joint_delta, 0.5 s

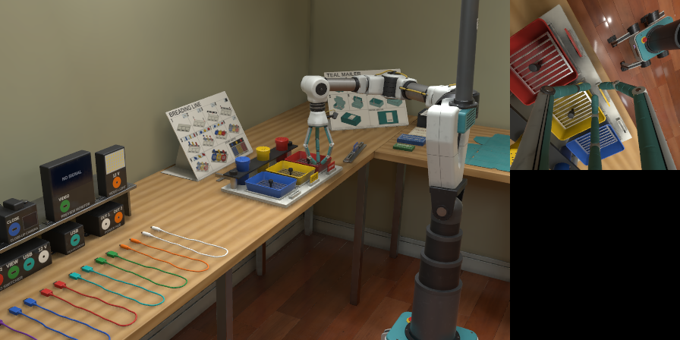R joints 90 36 -84 89 -89 96 112, 539 -103 947, -7 1 -100, -50 87 4, 20, tips 0 -17 200, 15 8 200, -14 8 200. Torso joints 334. Base. Camera -470 2017 1794, 49 -80 -35, -85 -52 0

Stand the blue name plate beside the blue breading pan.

R496687504511483494291499t500500500i500500500m500499499 T501 B500500500
